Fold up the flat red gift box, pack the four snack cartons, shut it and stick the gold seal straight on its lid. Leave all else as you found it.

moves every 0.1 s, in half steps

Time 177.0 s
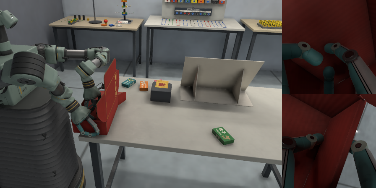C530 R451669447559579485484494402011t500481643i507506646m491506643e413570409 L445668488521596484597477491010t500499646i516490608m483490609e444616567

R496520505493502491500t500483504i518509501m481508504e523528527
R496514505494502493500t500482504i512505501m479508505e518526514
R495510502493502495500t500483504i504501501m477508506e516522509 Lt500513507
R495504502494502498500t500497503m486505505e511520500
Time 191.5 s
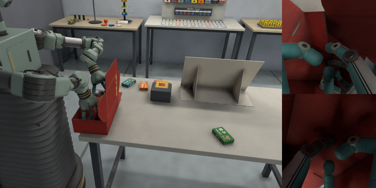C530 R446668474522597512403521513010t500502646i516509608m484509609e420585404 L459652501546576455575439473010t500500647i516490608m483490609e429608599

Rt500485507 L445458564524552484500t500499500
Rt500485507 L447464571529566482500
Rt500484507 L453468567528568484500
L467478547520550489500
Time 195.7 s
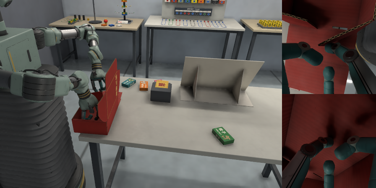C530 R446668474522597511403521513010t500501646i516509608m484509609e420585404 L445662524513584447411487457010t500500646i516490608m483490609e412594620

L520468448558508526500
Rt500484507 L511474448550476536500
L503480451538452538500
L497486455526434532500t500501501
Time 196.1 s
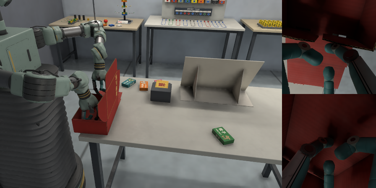C530 R446668474522597512403521513009t500501646i516509608m484509609e420585404 L446658516500596473420484442010t500500646i516490608m483490609e431584600

L494490458514422528500
L489494459505416524500
L486496462502414522500
L482496464502414520500
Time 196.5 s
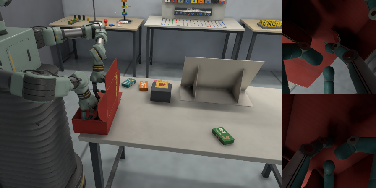C530 R445668474522597512403521513009t500501646i516509608m484509609e420585404 L445657510498597477453479414010t500500647i516490608m483490609e436585591

L477496467502414520500
L474498470502416520500e513514475
L473498471502416520500
L470500474502414520500
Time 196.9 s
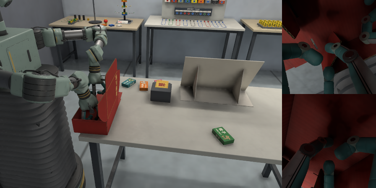C530 R445668474523597512403521513009t500501646i516509608m484509609e420585404 L440657504497597478508478403010t500500647i516490608m483490609e438588587

L464498476502414522500
L461500479502414522500
L462500482502420520500
L473500487503442514500
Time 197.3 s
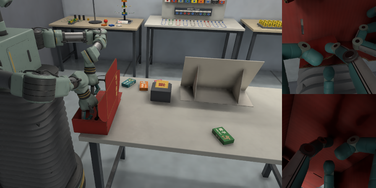C530 R445668474522597512403521513009t500501646i516509608m484509609e420585404 L434657501496597477555483418010t500500647i516490608m483490609e439592584

L487496495501470507500
L505476515503502499500
L518456536502524494500t500499500
L523440553506538492500
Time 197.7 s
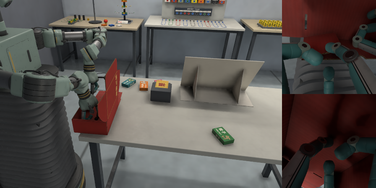C530 R446668474522597512403521513009t500501646i516509608m484509609e420585404 L435653504497598479555484418010t500501647i516490608m483490609e439591585

L520440567508540492500
L500462582515530495500
L477488597520518500500
L458510606524508504500
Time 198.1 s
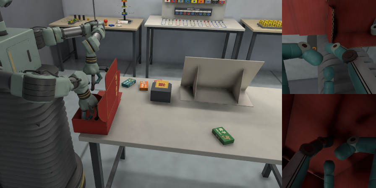C530 R445668474522597512403521513009t500501646i516509608m484509609e420585404 L434647518496599487540490409010t500500647i516490608m483490609e434582594

L452518610526504504500
L449520611526502504500
L449522611528500505500
Rt500485507 L448522610528500505500
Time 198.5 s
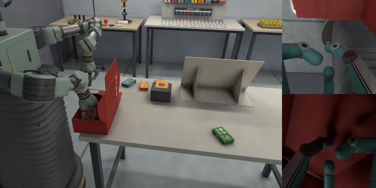C530 R445668474522597512403521513009t500500646i516509608m484509609e420585404 L426651538494600503539505408010t500500647i516490608m483490609e428580604

L448524610528500505500
L448524610526500504500
L451522603526500504500
L465514574
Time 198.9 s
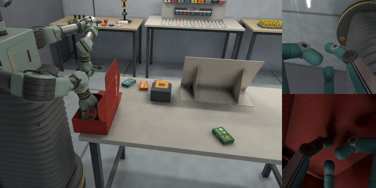C530 R445668474522597512403521513009t500500646i516509608m484509609e420585404 L418655556491598518539519410010t500500647i516490608m483490609e420581613

hold
Rt500486507 L495500511504502500500
hold
hold
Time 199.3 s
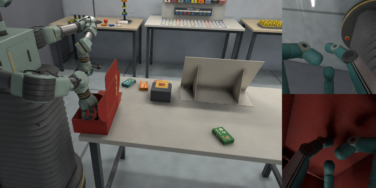C530 R445668474522597512403521513009t500500646i516509608m484509609e420585404 L416655560492598520538522410010t500500647i516490608m483490609e418581615

hold
Lt500505500i493505503m507505503
Rt500486507 Lt500515503
Li493505503m508505503
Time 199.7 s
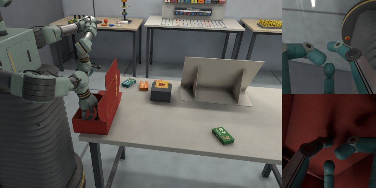C530 R445668474522597512403521513009t500500646i516509608m484509609e420585404 L416655560492597521538522410007t500508648i511494611m489494612e418580615

Lt500515502i492504502m508504502
Lt500526505i492504502m508504502
Lt500538506i492504501m508504501
Lt500537503i491504499m509504498
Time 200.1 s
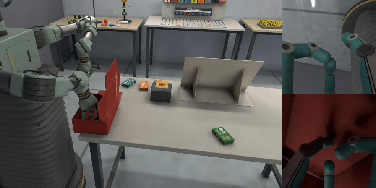C530 R445668474522597512403521513009t500500646i516509608m484509609e420585404 L416655560492598521538522410023t500541655i508498617m492498618e418580615

Rt500487507 Lt500535497i490504497m510504495
Lt500533492i490504495m511503494
Lt500532490i489503493m511503492
Lt500529487i489503492m512502491
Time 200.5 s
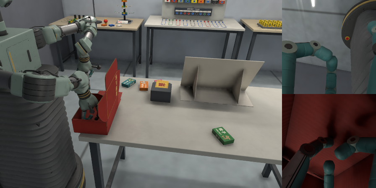C530 R446668474523597512403521513009t500501646i516509608m484509609e420585404 L416655559492598521538522410049t500582647i507501619m492501620e418580615

Lt500525485i488502491m512502491
Lt500522484
Rt500486507 Lt500518486i488502491
L503518499489500495500m513501491
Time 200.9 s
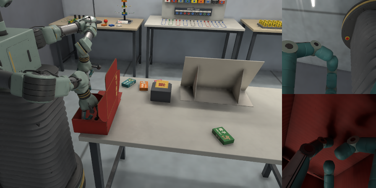C530 R446668474523597512403521513009t500501646i516509608m484509609e420585404 L416655559492598520538522410067t500609629i507501619m492502620e418580615

L506554500470502490500
L506588500453504483500m513501490
L504606500445504477500
L500606494449502477500e399558566
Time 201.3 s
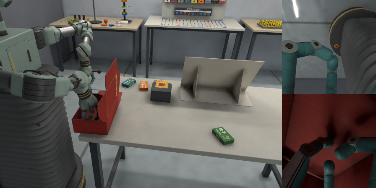C530 R446668474523597512403521513009t500501646i516509608m484509609e420585404 L418670559501600495537495407069t500612626i507502619m493502620e406590625

L499600491459498479500
L499592487468494482500
Rt500486507 L501586483473490487500
L509568478478488491500
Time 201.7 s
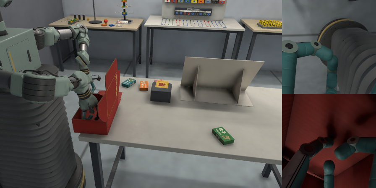C530 R446668474523597512403521513009t500501646i516509608m484509609e420585404 L418684556510597478539476411069t500612626i507502619m493502620e397597631

L520542474483488493500
L529520467488486493500
L534508464490486494500
L529498471492488494500
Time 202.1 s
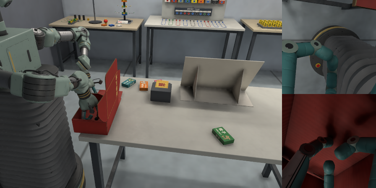C530 R446668474523597512403521513009t500500646i516509608m484509609e420585404 L423690551517594470545466417069t500611627i507502619m493502620e398602629

L526480480
L518464492498498499500t500500499
L515454500500506500500
L517450505502512501500t500500499
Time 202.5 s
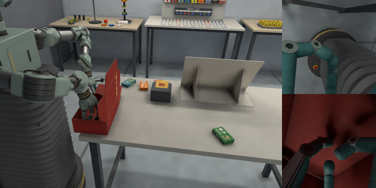C530 R446668474523597512403521513009t500501646i516509608m484509609e420585404 L426685549517594469545465418067t500610627i507502619m493502620e399601629

L526448504504522502500e508460501
L534446501506530502500t500502498
L541446495509536504500t500504497
Rt500487507 L542448487511538505500t500505497
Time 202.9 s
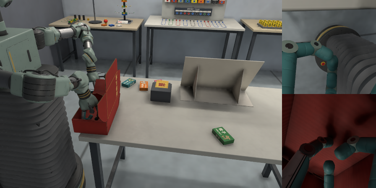C530 R446668474523597512403521513009t500500646i516509608m484509609e420585404 L432676550511595471531469410068t500610627i507502619m493502620e402594628

L546450484511540505500t500506496
L544452477512538503500
L543456470512536503500
L540462462513532501500t500502498
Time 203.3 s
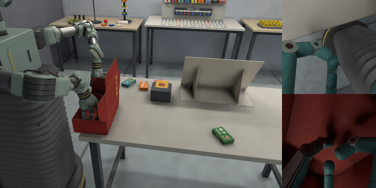C530 R446668474523597512403521513009t500501646i516509608m484509609e420585404 L438670547504597475513475404069t500612627i507502619m493502620e410589622

L538466460511532500500t500499499
L532474466508526501500t500498500
L518484477t500498500
Rt500486507 Lt500499499
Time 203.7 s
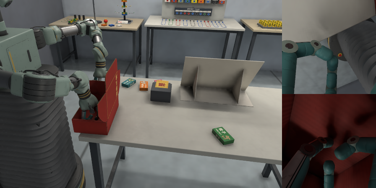C530 R446668474523597512403521513009t500501646i516509608m484509609e420585404 L443665542499598480497480402065t500606630i507502619m493502620e419585615

Lt500503497
Lt500506496
Lt500507496
L496504505503496499500t500507496
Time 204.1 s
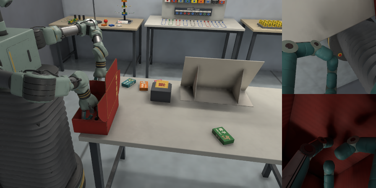C530 R446668474523597511403521513009t500501646i516509608m484509609e420585404 L443665542499598480497480402065t500606630i507502619m493502620e419585615

L489514521503490499500t500508495
L480522537503486499500t500508494
L475528550500482500500t500507495
L467524553502484501500t500503498
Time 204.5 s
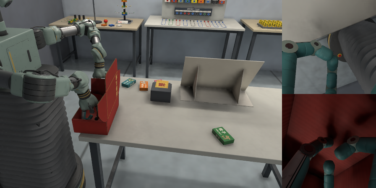C530 R446668474523597512403521513009t500501646i516509608m484509609e420585404 L441669548501598481504480402071t500615625i507502619m493502620e415587619

L461516553506488500500t500499500
L451504551510494502500
L445490549513500501500t500498501
L445478549514506502500t500496501
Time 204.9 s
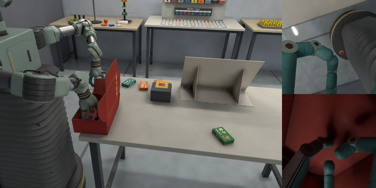C530 R446668474523597512403521513009t500501646i516509608m484509609e420585404 L434670556501599485508485402069t500613626i507502619m493502620e407587625

L453468550513510501500t500499501
Rt500486507 L468458552511514500500
L485450552506518500500t500502499
L495454543502518501500
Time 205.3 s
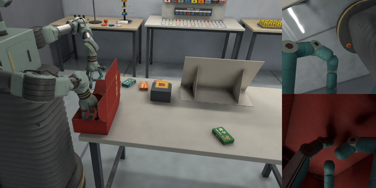C530 R446668474523597512403521513009t500501646i516509608m484509609e420585404 L428663566501600491499491400069t500612626i507502619m493502620e398585631

L500470526
L500486511
L500496500502502501500
L501498498
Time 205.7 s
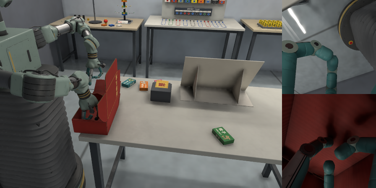C530 R446668474523597512403521513009t500501646i516509608m484509609e420585404 L428660568500600491495491401069t500612626i507502619m493502620e393585633

hold
Li488502491m512502490
Lt500496504i493499502m507499501
Lt500486512i514487524m487488523
Lt500477517i545469531m456470530
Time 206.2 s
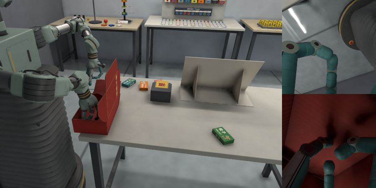C530 R446668474523597512403521513009t500501646i516509608m484509609e420585404 L428660568500600491495491400066t500608630i507500626m492500627e394585632

Lt500475516i560463522m441464521
Lt500482511i549470507m451469507
Lt500491505i530481496m470480496
hold
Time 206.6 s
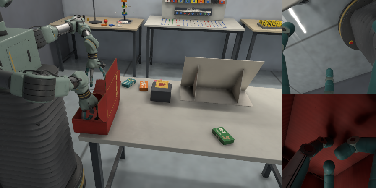C530 R446668474523597512403521513009t500501646i516509608m484509609e420585404 L428660568500600491495491400139t500583647i565463649m435463649e394585632

Lt500499500
Lt500495500i498501499m503501499
L501498503498502495500t500487500i490506500m510506500
L502498505498504488500m510506500
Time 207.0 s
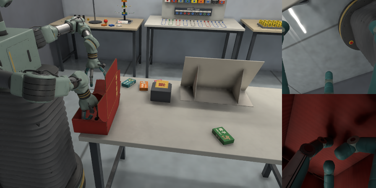C530 R446668474523597512403521513009t500501646i516509608m484509609e420585404 L428660568500600491495491401137t500577647i566462647m435462647e394585633

L504500506496506483500t500490500i491505500m510506500
L503500503494506482500t500494499i492505499m510506499
L504502502492506482500t500495500i491505500m510506500
L506502500492508484500t500495499i491505499m510506500
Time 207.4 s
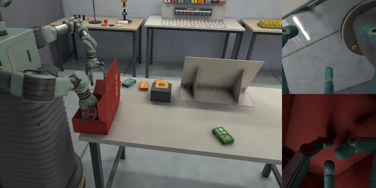C530 R446668474523597512403521513009t500501646i516509608m484509609e420585404 L429660569510599488491489401111t500566647i555468647m447470646e388586635

L514500497490508483500t500493500i490506500m511506500
L524498495489508485500t500492500i490506500m511506500
L532494490489506489500t500492500i490506500m509505500
L537492489492504494500t500492500i496502500m504503500
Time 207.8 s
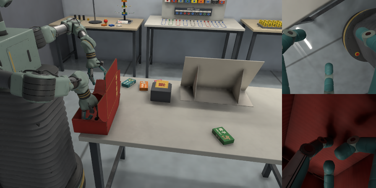C530 R446668474523597512403521513009t500501646i516509608m484509609e420585404 L432661569517597481485484402087t500557647i544475647m459476646e384588637

L540490488492502499500t500492500i496502500m503502500
L540488488494502500500t500491500i496502500
L540488488493502501500t500496500i499501500e527486487
L540488486494502500500t500493499i487507498m512507498
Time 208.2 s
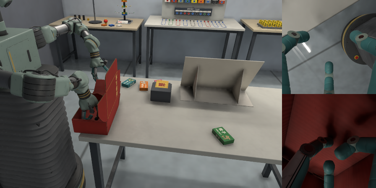C530 R446668474523597512403521513009t500501646i516509608m484509609e420585404 L439659567518596477484480403076t500547647i539477647m461478646e388586635

L541488489493500501500t500497500i499501500m501500500
L540490488494500500500t500492499i490506498m509505498
L538490488493500501500t500499501i504498501m495497501
L537492485494502500500
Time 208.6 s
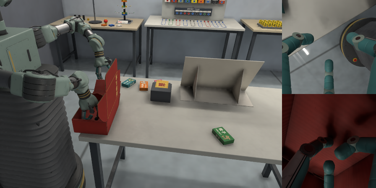C530 R446668474523597512403521513009t500501646i516509608m484509609e420585404 L445658565517595473483476404062t500542646i533481646m468481646e392585633

L537496483491502501500
L536498482491502501500t500501500i503498500
L536500480488502502500
L534502480488502502500
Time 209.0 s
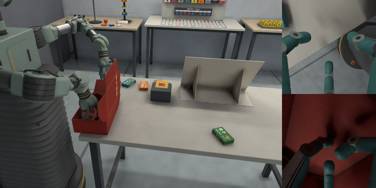C530 R446668474523597512403521513009t500501646i516509608m484509609e420585404 L452657562516593468482471406071t500544647i538478647m463478647e397584631

L533502477487502501500
L530502476487502499500
L526500474487502501500e524496484
Re503512508 L524500469487504501500e529498482
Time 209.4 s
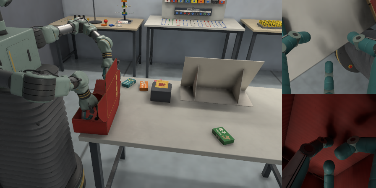C530 R446668474523597512403521513009t500501646i516509608m484509609e420585404 L457658558515591462481464408071t500544647i538478647m463478647e401585629

L514490456486504503500
L505480441484504502500
L496474431482504501500
L492474425480504502500
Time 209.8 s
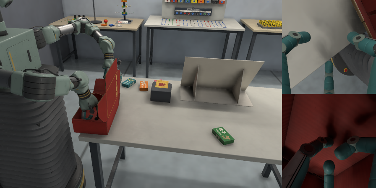C530 R446668475522597512403521513009t500501646i516509608m484509609e420584404 L459655549513587452480455413071t500544647i538478647m463478647e405584626

L492474425478504502500
L492474425478504502500
L492476425475506503500
L492480425472506504500
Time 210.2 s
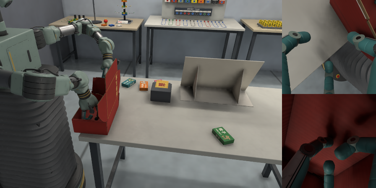C530 R446668475523597512403521513009t500501646i516509608m484509609e420584404 L457651537510580441478444420071t500544647i538478647m463478647e408586624

L494486426470506505500
L495488429469506502500t500501500
L495496433473506502500
L494504437480504500500e527522477
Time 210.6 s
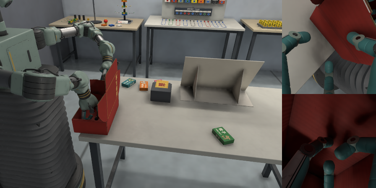C530 R446668475523597512403521513009t500501646i516509608m484509609e420584404 L456649524506569428477431432071t500543647i538478647m463478647e412590621

L493512443487502501500e531514472
L494516448t500502500e531508472
L493516454506498500500e539490464
Rt500487507 L493514460522496498500t500504500e546468458
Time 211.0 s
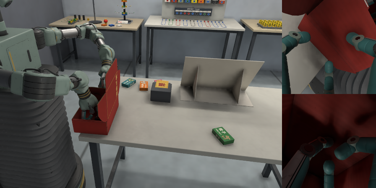C530 R446668475523597512403521513009t500501646i516509608m484509609e420584404 L455651516505565424477427436070t500542646i538478647m463478647e417592617

L492510468540494497500
L491510475552490496500t500504501
L493508480559488494500
L494510484562486491500
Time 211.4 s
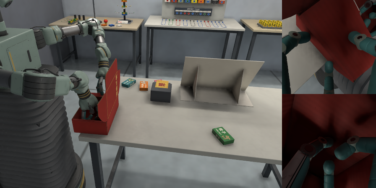C530 R446668474523597512403521513009t500501646i516509608m484509609e420584404 L454654511509582443479446419073t500546647i538478647m463478647e426581607

L495512487562486491500
Rt500486506 L496512488560486490500t500499500
L498514490556486491500
L498516490551488493500t500498500
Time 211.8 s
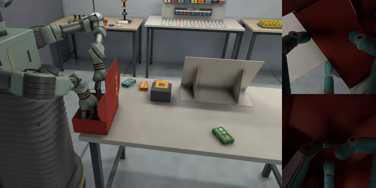C530 R446668475522597512403521513009t500500646i516509608m484509609e420584404 L453656510517595474483477404073t500546647i538478647m463478647e436570588

L497518492544490494500
Rt500487507 L496518494539492495500
Lt500499500
L498508499514498497500
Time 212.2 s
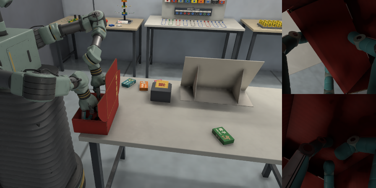C530 R446668475523597512403521513009t500500646i516509608m484509609e420584404 L453659509521598495488498401072t500545647i538478647m463478647e440566572

Lt500499500m499500500
Rt500488507
hold
hold
L502502501i496503500m504502500
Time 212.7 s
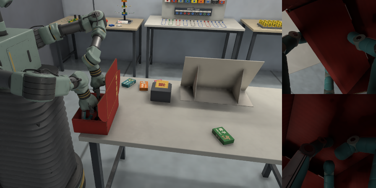C530 R446668474523597512403521513009t500501646i516509608m484509609e420584404 L452659510522598499488501401072t500544646i538478647m462478647e441565570

L503504503501500498500
L505506504i496503500m504502500
L505508504499500497500i496503500m504503500
L505508504499500497500i496503500m504503500
